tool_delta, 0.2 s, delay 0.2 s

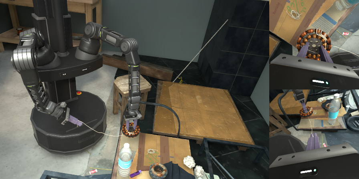R -269 917 975, 75 65 14, 18 0 -98, 0. L 66 1032 1087, 0 100 0, -95 0 -32, 42. Camera 1212, 5 54 84, 100 -9 0

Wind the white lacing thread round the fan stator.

R476500520 L501500527500500500515
